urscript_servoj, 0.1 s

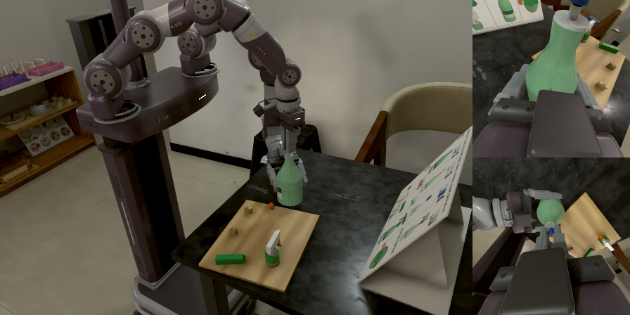R joints -35 51 9 82 -1 39 -24, 448 83 942, 0 -1 -100, 86 -51 0, 13. L joints 8 58 69 58 -54 -71 -3, 453 74 815, 63 -68 -37, -73 -68 1, 82. Torso joints 785. Base. Camera 909 -806 1488, -52 70 -49, 83 55 -10
servoj([-0.6147, 0.8958, 0.1499, 1.4265, -0.0121, 0.6776, -0.4143]) # right
rq_move(220) # right
servoj([0.1457, 1.0080, 1.1997, 1.0145, -0.9469, -1.2398, -0.0597]) # left
rq_move(33) # left
set_torso([0.785])
set_base([0.000, 0.000, 0.0000])

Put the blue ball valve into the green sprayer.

servoj([-0.6164, 0.9089, 0.1532, 1.4186, -0.0116, 0.6684, -0.4131]) # right
rq_move(255) # right
servoj([0.1468, 1.0106, 1.1976, 1.0144, -0.9497, -1.2379, -0.0520]) # left
rq_move(60) # left
set_base([0.000, 0.000, 0.0001])
